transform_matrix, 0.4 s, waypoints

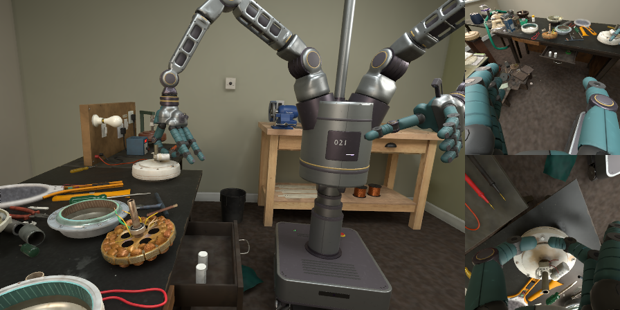R 308 -799 215, -1 0 -100, 39 92 -1, 24, tips 0 -28 208, 37 158 212, 0 25 210, -37 158 212. L 593 68 388, 49 -76 -43, -85 -52 -3, 202, tips 0 120 232, 37 -117 234, 0 -117 234, -37 -117 234. Camera 1490 -344 496, -97 -13 -21, -14 99 4
right matrix: -0.923 0.385 -0.008 0.308 0.385 0.923 -0.004 -0.799 0.006 -0.006 -1.000 0.215; gripper: 0.024; thumb: 0.000 -0.028 0.208; index: 0.037 0.158 0.212; middle: 0.000 0.025 0.210; ring: -0.037 0.158 0.212
left matrix: 0.200 -0.851 0.486 0.593 -0.381 -0.525 -0.761 0.068 0.903 -0.033 -0.429 0.388; gripper: 0.202; thumb: 0.000 0.120 0.232; index: 0.037 -0.117 0.234; middle: 0.000 -0.117 0.234; ring: -0.037 -0.117 0.234

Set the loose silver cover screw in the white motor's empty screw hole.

right matrix: -0.923 0.386 -0.009 0.308 0.386 0.923 -0.002 -0.800 0.008 -0.005 -1.000 0.218; index: 0.037 0.164 0.206; ring: -0.037 0.165 0.206
